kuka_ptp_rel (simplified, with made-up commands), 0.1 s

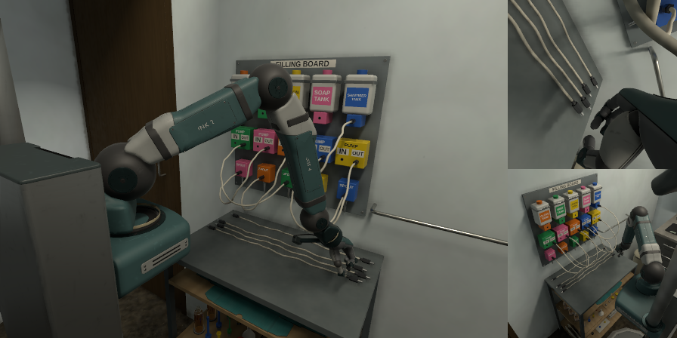R joints 39 54 108 -25 -38, 502 -364 69, -8 -40 -91, 99 -16 -2, 6, tips 18 32 106, 18 62 108, 6 44 74. Torso joints 803. Base. Camera -251 -489 591, 82 50 -28, 53 -85 3

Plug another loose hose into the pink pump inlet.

PTP_REL {A1 -1.00, A2 2.21, A3 -3.60, A4 1.13, A5 -0.25}
GRIP(5.8)
